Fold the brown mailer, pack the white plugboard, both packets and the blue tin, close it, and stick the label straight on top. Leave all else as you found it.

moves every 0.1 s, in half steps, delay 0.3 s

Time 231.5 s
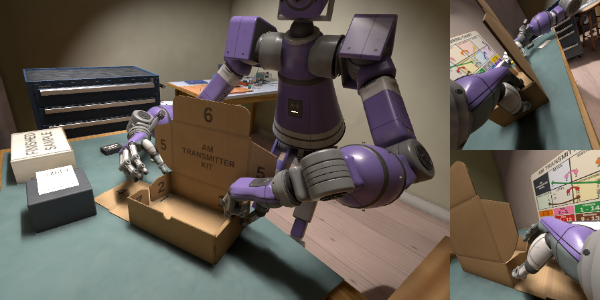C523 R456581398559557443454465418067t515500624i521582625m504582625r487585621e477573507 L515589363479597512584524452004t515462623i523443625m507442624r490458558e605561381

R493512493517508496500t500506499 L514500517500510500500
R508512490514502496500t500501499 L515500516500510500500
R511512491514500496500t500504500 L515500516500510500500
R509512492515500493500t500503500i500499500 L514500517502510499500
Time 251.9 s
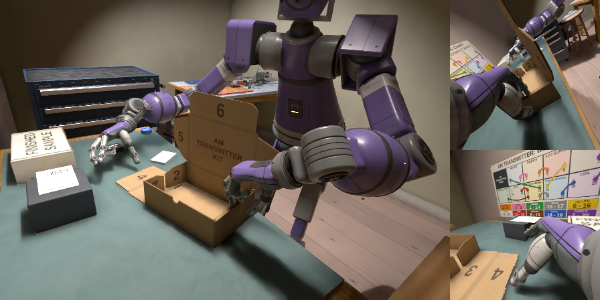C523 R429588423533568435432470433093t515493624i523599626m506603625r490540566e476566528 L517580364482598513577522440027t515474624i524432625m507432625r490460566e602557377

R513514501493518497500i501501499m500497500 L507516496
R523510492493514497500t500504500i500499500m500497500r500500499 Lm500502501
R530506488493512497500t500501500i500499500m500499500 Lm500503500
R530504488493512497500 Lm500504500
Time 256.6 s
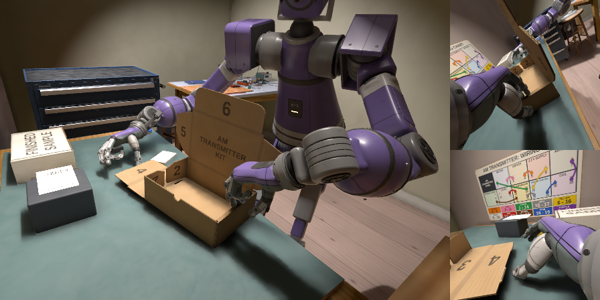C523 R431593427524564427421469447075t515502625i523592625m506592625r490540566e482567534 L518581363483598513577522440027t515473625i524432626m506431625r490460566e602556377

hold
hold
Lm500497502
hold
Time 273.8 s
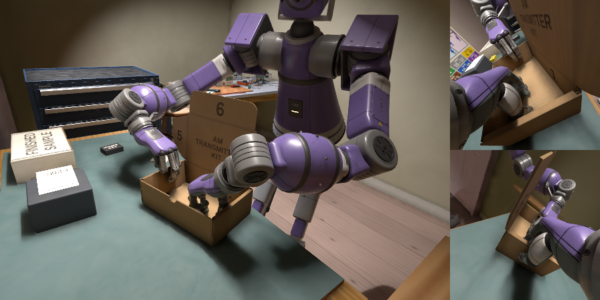C523 R469589406516598488578480441008t515534623i523557626m506557626r490540560e460555492 L499596375502600508581503441026t515473625i524433625m506432625r490460566e583557381

R496498500499500498500t503522492i498484494m499485492r500501498
R496498500498500497500t504531486i497480491m499480489 Lt498498499
R496496500498500497500t504532484i496479490m499480488r500501498
R496496500498500497500t504533483i493480491m499481489r500501499 Lt498499500
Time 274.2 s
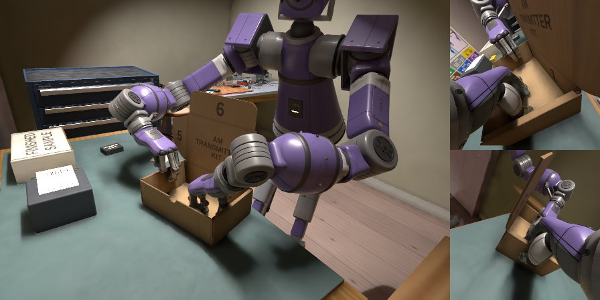C523 R469589406517598487578479442008t515534623i524557626m506557626r490541558e460555492 L499596375502600508581503441025t515473625i524433625m506432625r490460566e583557381

R497494499498500497500i492482492r500501499 Lt498498500
R497494499497500495500
Rt505532484i495480490
hold
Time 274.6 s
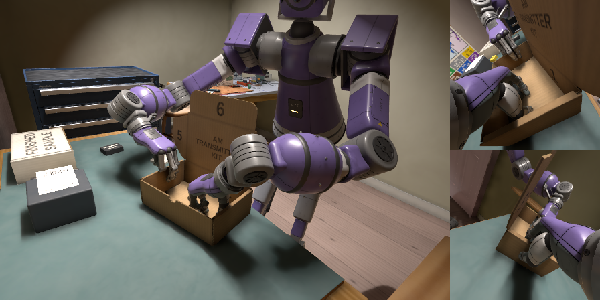C523 R469589406519597486578476442003t515536623i524554625m507554625r490543556e461556493 L499596375502600508581503441026t515474624i524433625m506433625r490460566e583557381

hold
R497506499t503526489i498484493m498484492
R497514499t503522491i499486494m498487493
R498518501t502519493i499488495m499488494
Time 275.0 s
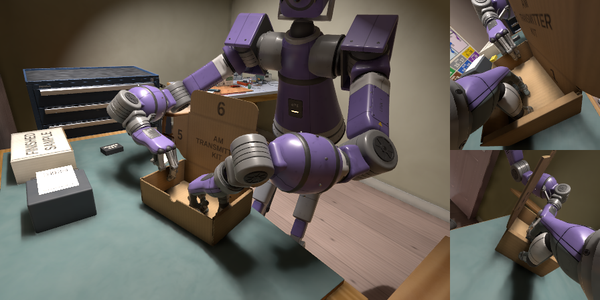C523 R469588406521597485578474442003t515536623i522554625m507554625r490543556e461556493 L499596375502600508581503441026t515474624i524433625m506433625r490460566e583557381

R498522501t502517494i497489495m500489494
R497526502t501515495i497490496m500490495
R497532502t501513496m499491495 Lt498498501
R497536502t500511496i498490496
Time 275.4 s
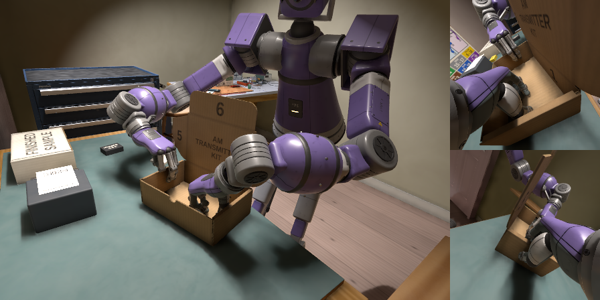C523 R469589406521596484577474442004t516536623i524554625m507554626r490543556e461556493 L499596376502600508581503441026t515473624i524433625m506433625r490460566e583557381

R497540502t501512497i498490497m499491496
Rt500511497i498491497 Lt499499500
hold
Lt501500500
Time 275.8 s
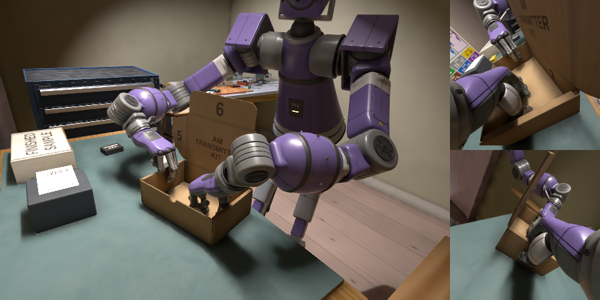C523 R469590406521596482578473443004t516536623i524555626m507555625r490543556e461557493 L499596376502600508581503441025t514473625i524433625m506432625r490460566e583557381

hold
Rt500511497
Lt501500500
Rt500508498i499493498m499494497
Rt500503499i500498499m500498499 Lt501501500
Rt500499500i500501500m500501500
Rt500499500i499501500m500501500
R498536504t500498500i499502500m500502500 Lt502500501
Rt500498500i500502500m500502500
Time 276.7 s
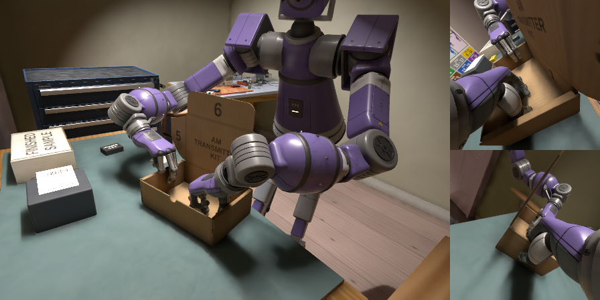C523 R469591406520596481578473443007t516534623i524556626m507556626r490544555e461557493 L499596376502600508581503441025t514473624i524433625m506433625r490460566e582557381

Rt500494500i500507500m500507500r500499502
Rt500488500i500514499m500513499r500499504 Lt502501501
Rt499484501i500517500m499516500r500497509
R498536504t499489501i500512500m499512500r501495509
Rt499495501i500506500r501498511
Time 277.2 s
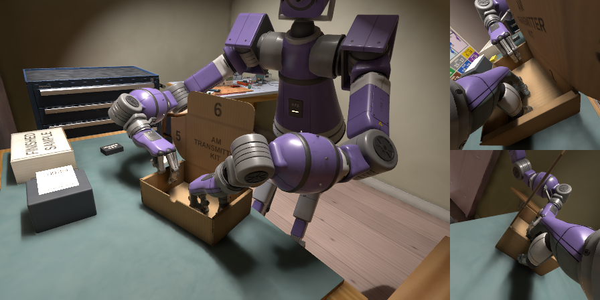C523 R468591406519596481578473443021t516528623i523563626m507563626r490543556e462557494 L499596376502600508581503441025t514473624i524433625m506433625r490460566e582557381

Rt500501500r500500510
Rr500501510
Rt500501500r500501511 Lt503500500
hold
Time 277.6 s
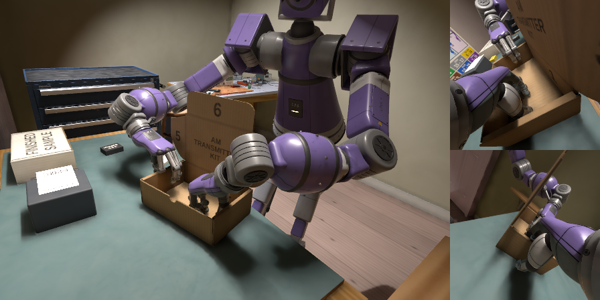C523 R468590406519596480578473443043t515517625i523575626m506575626r490540562e461557494 L499596376502600508581503441026t514474625i524433625m506433625r490460566e582557381

Rr500502510
R507536496
R507526493513498499500
R509512492514498500500r499503508
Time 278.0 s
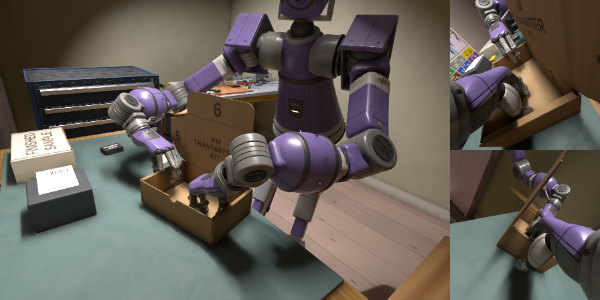C523 R467590407520596479577472443042t515518624i523575626m506575626r491538566e461557495 L499596376502600508581503441027t514474624i524433625m506433625r490460566e582557381

R510490489513500501500 Lt503499501
R509466492511500502500 L503516501t503499501
R503438493508502502500r500501503 L504486502t502499501
R493424497508508502500r500500496 L502454503
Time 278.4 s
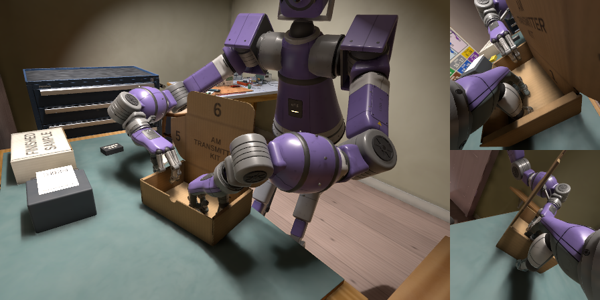C523 R468589406519597483577475442042t515518624i523575626m506575626r490540571e461556494 L499596375502600508581503441026t516474624i524433625m506433625r490460566e582557381

R480426499507520500500r500499494 L500422500501498502500t500501500
R467440500507532496500r500499494 L503420498501496502500t498500499
R452448500507544493500r500499496 L510422489502490503500
R445456500508550490500 L518432479504484502500
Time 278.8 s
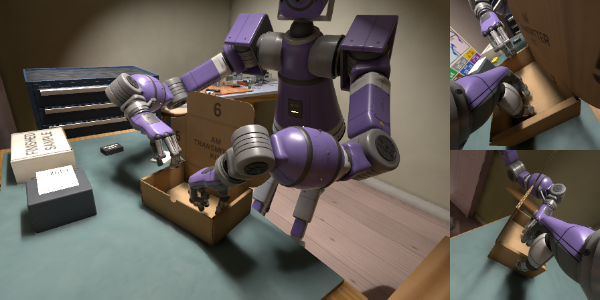C523 R468577405517598487575479437042t515518624i523575626m506575626r490541572e458552493 L499590376502600509581503441025t517473625i524433625m506432625r490460566e583556380

R441456500510552489500 L527440468505476504500
R443458501510552489500 L535450461506468506500
R442458499508552490500e485470521 L541456450509458506500
R448462500506548491500 L547462444509452506500
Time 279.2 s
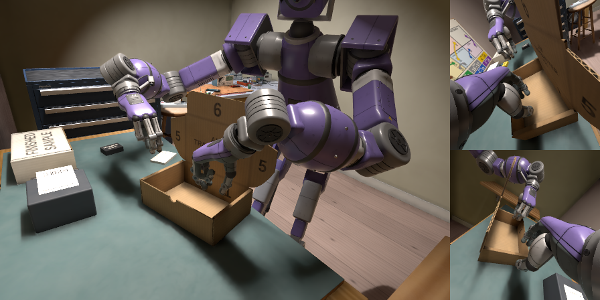C523 R456565405518597487546480414042t515518624i523575626m506575626r490540566e455546497 L502573372499599510587506451025t516473624i524433625m506432625r490460566e587551375

R465474501504532495500 L549462440509450506500
L554464439507450507500
L552464441508450509500
L550466444508452509500
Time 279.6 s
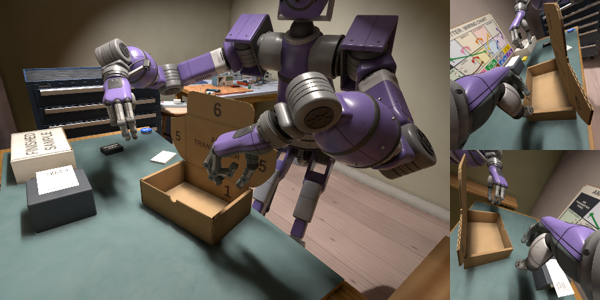C523 R446557405520597485515482403042t515518624i523575626m506575626r490540566e452541500 L511563361490598514598513482025t515473624i524433625m506432625r490460566e600550374

L530480465505470504500
L510494486
hold
L500502500500500500500
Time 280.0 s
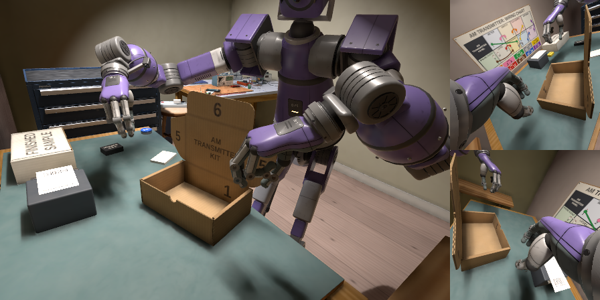C523 R446557405519597485514482403042t515518624i523575626m506575626r490540566e452541500 L520557350480597514597518513025t515473624i524433625m506432625r490460566e611550374

hold
hold
hold
hold
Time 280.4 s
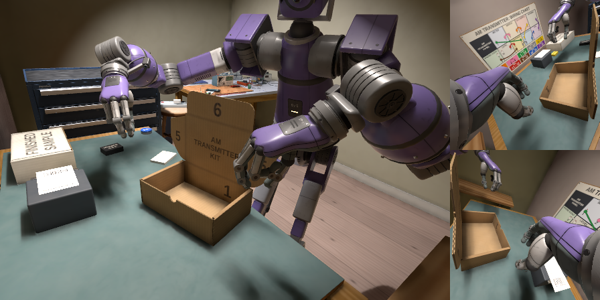C523 R446557405519597485514482403042t515518624i523575626m506575626r490540566e452541500 L520557350480597514597518514025t515473624i524433625m506432625r490460566e611550374

R499500503 L499502498
hold
hold
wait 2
B500500501
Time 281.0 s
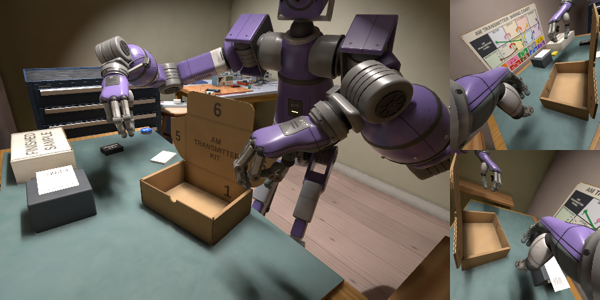C523 R446557406519597485514482403042t515518624i523575626m506575626r490540566e452541501 L520557350480597514597518514025t515473624i524433625m506432625r490460566e611550374

B500498503
L499500498500502500500 B500496504
B500495505
L496500498500502500500 B500494506
L498502497500504500500 B500492508
L498500497500504500500 B500491509
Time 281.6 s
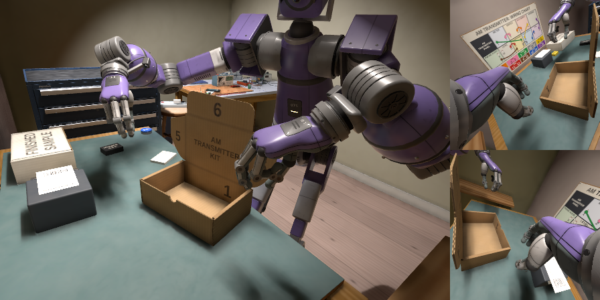C523 R445557405519597485515482403042t515518624i523575626m506575626r490540566e452541500 L520557350480597514597518514025t515473624i524433625m506432625r490460566e611550374

L495500496500504500500 B500490511
L495500496500506500500 B500489512
L497500495500506500500 B501488513
L496500493500506500500 B501487514
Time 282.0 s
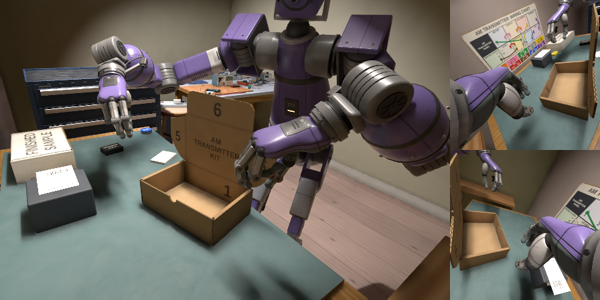C523 R445557404520597486518482403042t515518624i523575626m506575626r490540566e448541499 L520557350480597514597518514025t515473624i524433625m506432625r490460566e610549378

L495500492500506500500 B500486515
L496500493500506500500 B500485516
L496500493500506500500 B500484517
L493502493500506500500 B500483517
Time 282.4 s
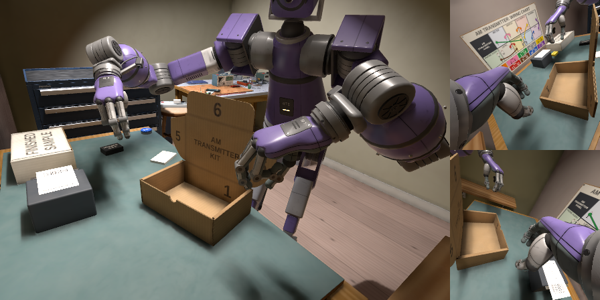C523 R444557402520597487521482404042t515518624i523575626m506575626r490540566e444541498 L521557349480597515597518514025t515473624i524433625m506432625r490460566e608549380

L493502493500506500500 B500483517
L496500493500506500500 B501483518
L496498493500508500500 B501483518
L495500489500508500500 B501482519
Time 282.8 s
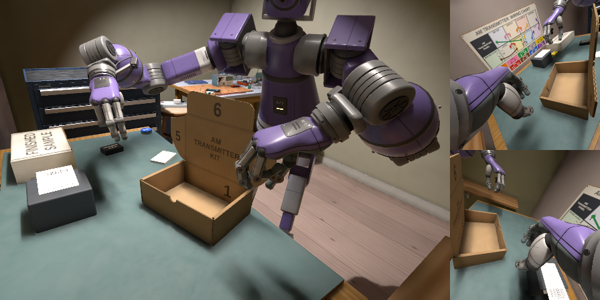C523 R442557399521597488526482405042t515518624i523575626m506575626r490540566e437541495 L521557349480597515597518514025t515473624i524433625m506432625r490460566e604548386

L492500491499508498500 B500482519
L493500493499508498500 B500482519
L496500493500506500500 B500483518
R502500499 L497500492500506500500 B501483517
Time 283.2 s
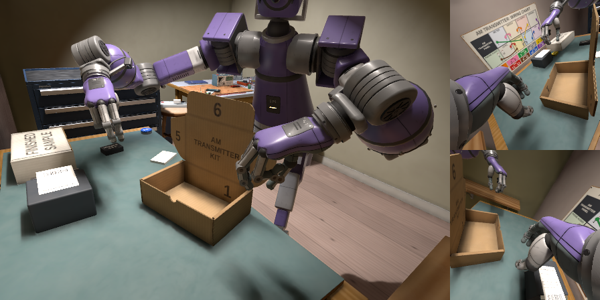C523 R441557396522597489532482407042t515518624i523575626m506575626r490540566e430541491 L521557349480597514597518514025t515473624i524433625m506432625r490460566e600546391

L495500492500506500500 B501484517
L493500493500506500500 B500484517
L496500493500506500500 B500485516
L497500495500506500500 B500486515
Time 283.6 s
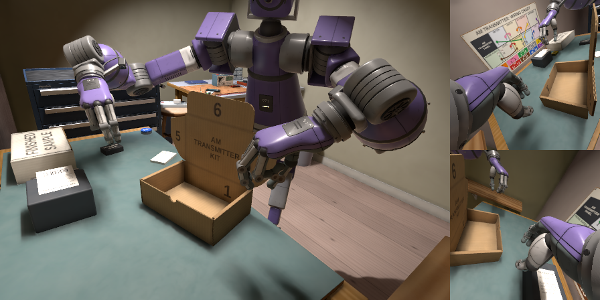C523 R440557394522597490536482408042t515518624i523575626m506575626r490540566e426541489 L521557349480597514597518514025t515473624i524433625m506432625r490460566e598545394

L496500493500506500500 B500487514
L496502493500506500500 B500487513
L497500495 B500488512
L498500497500504500500 B500490511
